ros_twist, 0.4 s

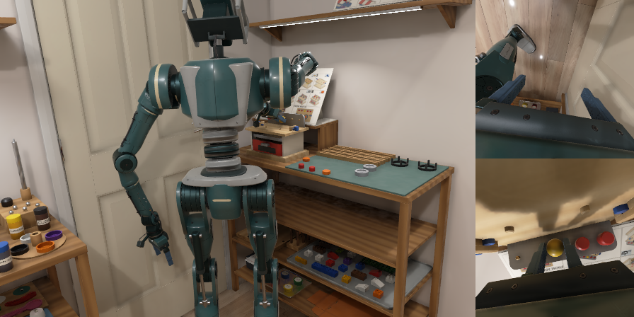R 575 -208 1036, 64 -56 -54, 67 74 2, 33. L 130 327 514, 14 -14 -98, 72 70 0, 110. Base. Camera -1325 -215 1387, 95 12 -28, 11 -99 -6

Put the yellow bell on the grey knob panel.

right_twist: {linear: {x: 0.018, y: -0.009, z: 0.008}, angular: {x: -0.03, y: 0.03, z: 0.00}}
right_gripper: {position: 0.000}
left_twist: {linear: {x: 0.000, y: 0.000, z: 0.000}, angular: {x: 0.00, y: 0.00, z: 0.00}}
left_gripper: {position: 0.110}
cmd_vel: {linear: {x: 0.000, y: 0.000}, angular: {z: 0.000}}
